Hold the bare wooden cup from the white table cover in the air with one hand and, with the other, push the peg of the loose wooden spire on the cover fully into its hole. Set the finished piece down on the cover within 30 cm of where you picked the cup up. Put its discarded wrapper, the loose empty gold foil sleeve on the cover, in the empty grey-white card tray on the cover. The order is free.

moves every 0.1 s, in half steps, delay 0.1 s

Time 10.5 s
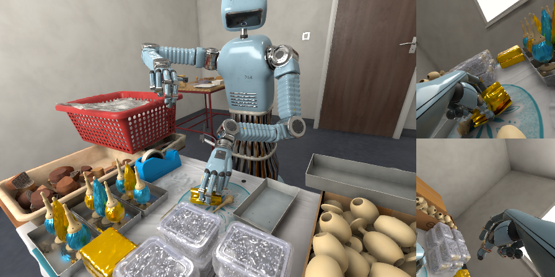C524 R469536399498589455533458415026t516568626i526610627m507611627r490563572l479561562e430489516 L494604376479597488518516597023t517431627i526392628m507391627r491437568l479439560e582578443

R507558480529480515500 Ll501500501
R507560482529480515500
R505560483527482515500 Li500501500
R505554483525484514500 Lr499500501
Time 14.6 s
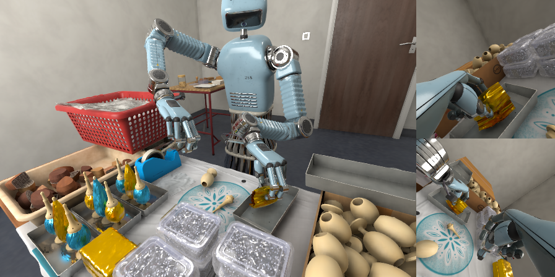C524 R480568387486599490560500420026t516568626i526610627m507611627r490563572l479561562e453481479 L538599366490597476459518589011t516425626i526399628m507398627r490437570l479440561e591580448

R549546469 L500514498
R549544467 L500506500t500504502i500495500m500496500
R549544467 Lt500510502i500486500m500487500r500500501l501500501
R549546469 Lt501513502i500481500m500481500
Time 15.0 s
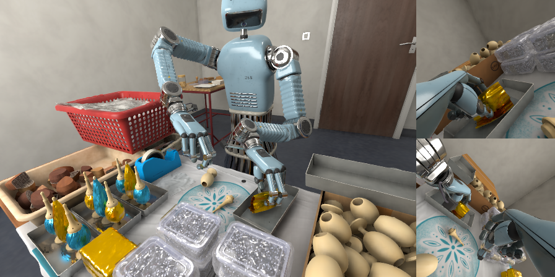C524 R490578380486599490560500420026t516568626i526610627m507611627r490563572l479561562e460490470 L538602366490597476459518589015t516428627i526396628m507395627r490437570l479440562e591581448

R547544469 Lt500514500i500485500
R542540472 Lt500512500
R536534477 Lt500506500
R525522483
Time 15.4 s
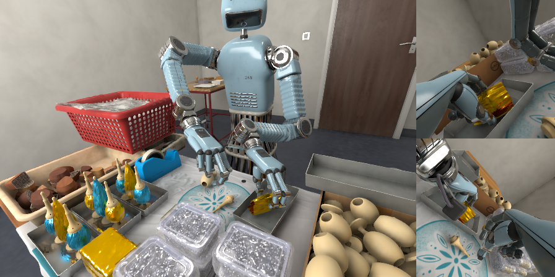C524 R500588373486599490560500420026t516568626i526610627m507611627r490563572l479561562e468500464 L538602366490597476459518589050t516445630i526378628m507378627r490437571l479440562e591581448

R515514491 Lt500498498
R506506497 Lt500499499
hold
R500498500
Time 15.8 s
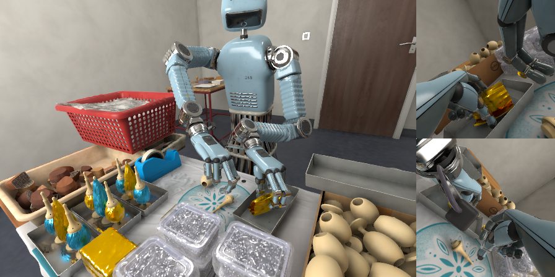C524 R503591371486598489560500420026t516568626i526610627m507611627r490563572l479561562e470502462 L538602366490597476459518589049t516444628i526378628m507378627r490437571l479440562e591581448

hold
hold
L502488500
L504476501
L506460501502502500500e507492484
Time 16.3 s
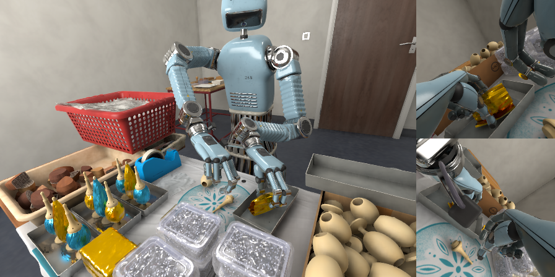C524 R503591371486598489560500420026t516568626i526610627m507611627r490563572l479561562e470502462 L538600366490597476458518589049t516444628i526378628m507378627r490437571l479440562e591580448

R500502500 L506448501502504500500t500506500i500494500m500493500e511488480
R504510501 L504448501504510499500i500493500
R509524502 L500456502506518497500t500506500
R511542502 L497472505509526496500
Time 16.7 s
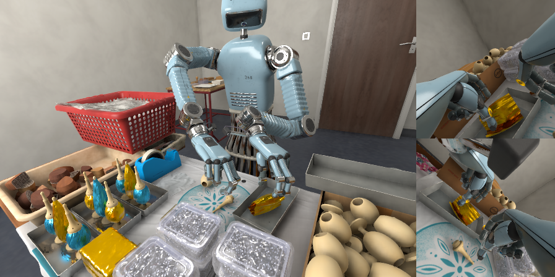C524 R504593371486598489560500420026t516568626i526610627m507611627r490563572l479561562e471504462 L539589366489597480466515593061t516450628i526372628m507372627r490437571l479440562e594578444

R510554500 L495486505511532496500t500501500
R508552499 L493492505511534496500
R502544500 L493492505511534496500
R498532500 L491492506511536496500
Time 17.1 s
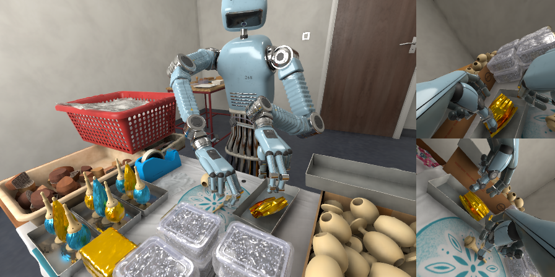C524 R506605371486599490560500420026t516568626i526610627m507611627r490563572l479561562e473515462 L537587368489599492492507599063t516451628i526371628m507371627r490437571l479440562e602575441

R498522500 L491492506511536496500
R500514500 L491492506513534496500e531474478
R500508500 L491494506513534496500e528472477
R498506500 L491492504511534496500
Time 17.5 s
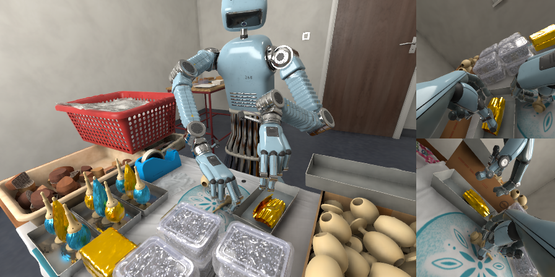C524 R506608371486598489560500420025t516568626i526609627m507611627r490563572l479561562e474518462 L535585370493600504519497598063t516451628i526371628m507371627r490437571l479440562e608569437

L491494506511534496500
Ri500502501 L491494506511532496500
L492494503510528498500
L494496503508518499500
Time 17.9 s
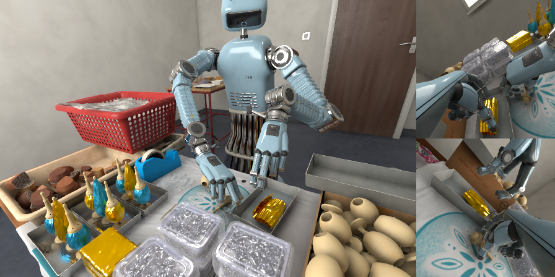C524 R506608371487598489560499420025t516568626i526609627m507611627r490563572l479561562e474519462 L534584371498599514542488590063t516451628i526371628m507371627r490437571l479440562e612564433

L496498501504510499500
Ri500503501 L498498500502506500500
hold
Ri500503502
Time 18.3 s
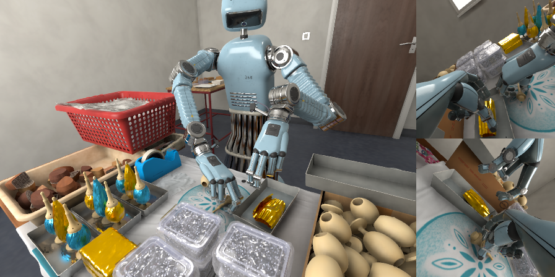C524 R506608371487598489560499420025t516568626i525609627m507611627r490563572l479561562e474519462 L533584372499599516547486587063t516451628i526371628m507371627r490437571l479440562e612563432

hold
Ri500503502
R498500500
R498494500t500501502i501497501m500495500
Rt500504500i500495500 L501500504498502500500
Rt500505500m500495500 L501500508494508501500
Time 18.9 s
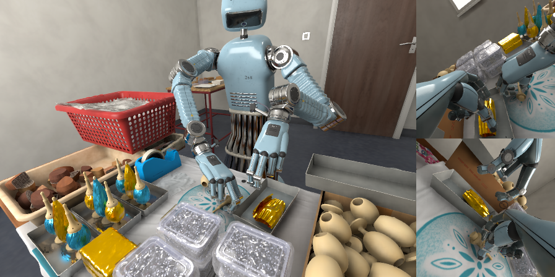C524 R505607371486598489560500420023t516569627i526609628m507608627r490563572l479561562e473518462 L533584372499599516547486587063t516451628i526371628m507371627r490437571l479440562e612563432

Rt500504499i500494499m500495500 L504498513492514501500
Ri500495500m500495500 L506498519489520504500
Ri500495500m500495500 L508498523487526506500
Rt500500499i500495500m500495500 L509498527485530507500
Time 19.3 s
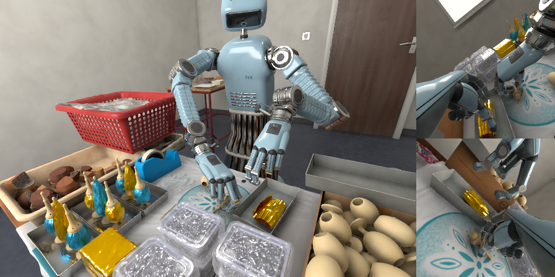C524 R505607371486598489560500420009t517575627i526601628m507601627r490563572l479561562e473518462 L534584375498600508560495579063t516451628i526371628m507371627r490437571l479440562e620563436

Rt499505500i500495500m500495500 L509498527483530507500
Ri500495500m500495500 L509498527483530507500
Rt500501500i500499500m501500500 L509500529485532505500
Rt501505497i499496498m500497498r500500498l501500499 L509502529485532505500
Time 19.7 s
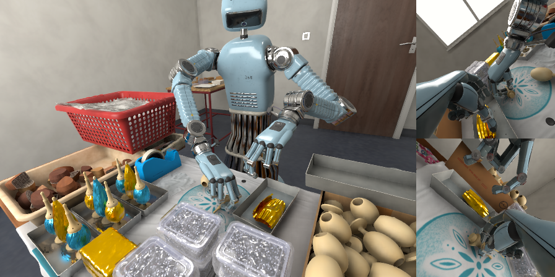C524 R505607371486598489560500420005t516576627i526598628m507598628r490563572l479561562e473517462 L536584381494600495578508562063t516451628i526371628m507371627r490437571l479440562e631561443

Rt502512494i498493497m499493497r500500496l501500496 L509500527485530507500
R500498500t502516492i498490496m499490496 L509500527485530507500
R500492502r500500496l501500496 L503502528485532505500
R500486502t502511496r500500496l501500497 L493504526487532504500
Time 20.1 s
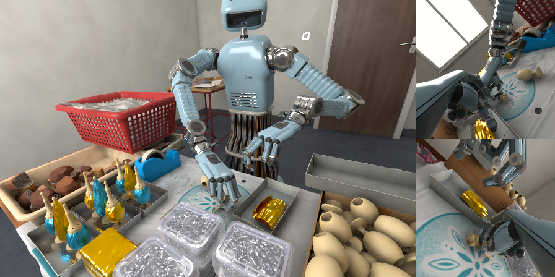C524 R505606370486598489560500420000t516584623i525594626m507593625r491562568l479561559e473517462 L537584386488598486589517543063t516451628i526371628m507371627r490437571l479440562e638556447

R500470500502502498500i498493498m499495498r500500496l501500497 L476504527488532502500
R500450500503502495500t501508497i498493498m499494498r500500496l501500497 L458506528488532500500
R499438496504504489500t500493503i501500501m500501502r500501506l501500506 L440510527489534498500
R499436494507506480500t500490503 L426512528491534498500
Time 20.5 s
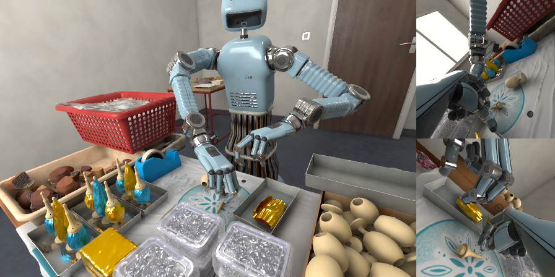C524 R506596370490599491558499418000t516584624i525593626m506592626r491562565l479561556e472508462 L528585392482596480597521514063t516451628i526371628m507371627r490437571l479440562e637551441

R499434492509510472500 L422512529491534498500
R499434492510512468500 L420510529491534496500e433522457
R499436492512512467500 L420510529491534496500
R498438490512512467500 L422512529491534498500
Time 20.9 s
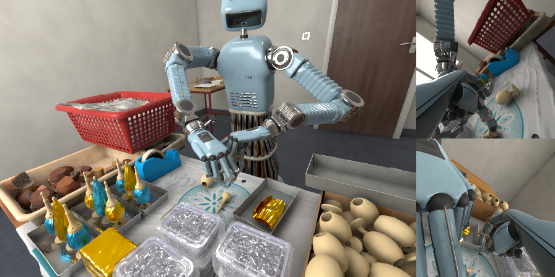C524 R506582369513599499550493413001t516576626i526593627m506593627r491563571l480561562e471500462 L510588398480596478598518487063t516451628i526371628m507371627r490437571l479440562e623555431

R498442490511510470500 L431510525491530498500
R501450494509510472500t500498500i499499500m500499499 L441508521493524497500
R499464496507508480500t501504498i498495499m500496498r499500497l500500498 L458506516495518497500
R500478498504504489500t501511496i497492498m499492497r500499496l501500497 L476502511498512498500
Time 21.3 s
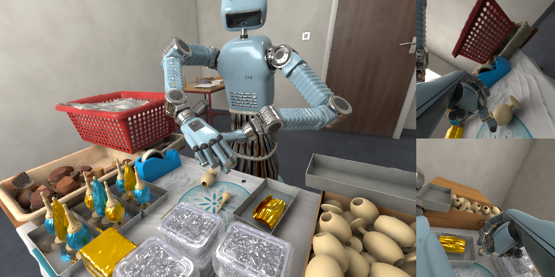C524 R507571367533594505541490409000t516575626i525591627m506592626r491563571l479561562e470497463 L497590403478595477593514467063t516451628i526371628m507371627r490437571l479440562e610557425

R500490498t501513494i498492497m499492497l501500496 L489500506
R500496500500500498500t501509495i499495498m500495498r500500496l501500497
Rt501503498i500498499m500499500r500500496l501500497
Rt500498500i500501500m500502501r499500496l500500497
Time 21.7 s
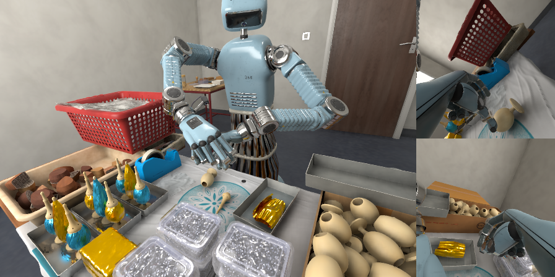C524 R507569367535594505540490409000t516580623i525589626m506588625r491562567l480561558e470497463 L496590403478595478593514465063t516451628i526371628m507371627r490437571l479440562e608558425

R500500500t500495501i501503501m500504502r499500496l500500497 L500502500
Rt500494502i501503502m501504502r499500496l500500497 L500512498
Ri501502501r500501497l500501497 L499526496
Rt500504499i499498499m500498499r500502499l501500500 L497542494
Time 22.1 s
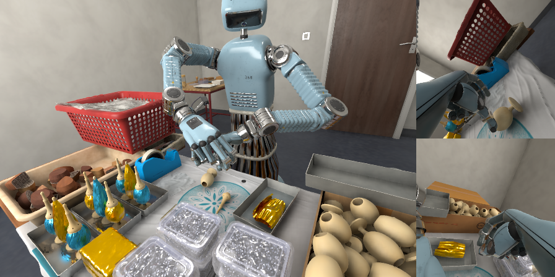C524 R507570367535594505540490409001t516574625i526592627m507592627r491562562l479562553e470497463 L496593403477595478593514465063t516451628i526371628m507371627r490437571l479440562e608559425

Rt501512496i498493497m499493497 L495554493
Rt501515494i497492497m499492496r499502499l501500500 L495550493
Rt501510495r499501498l500500498 L497540494
Rt501505498i499497499m500498499r499500497l500500497 L498526498
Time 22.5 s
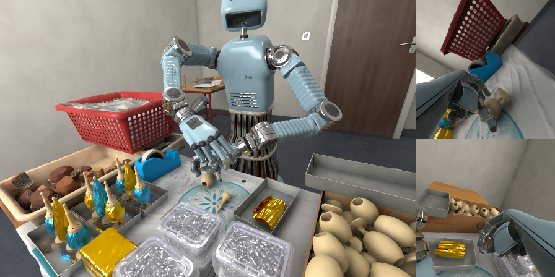C524 R507570367535594505540490409000t516581623i524589626m506588625r490564561l479562553e470497463 L495604401477595478593514465063t516451628i526371628m507371627r490437571l479440562e605563428

Rt500499500i500499500m500500501r500500497l500501497 L498516500
Rt500495501i501502500m500503501r500501497l500501497
Rt499493502i501504501m500505502r500501497l499501497
Ri501503501m500504501r500501500l500499501 L500498500t500495500i500505500m500505500
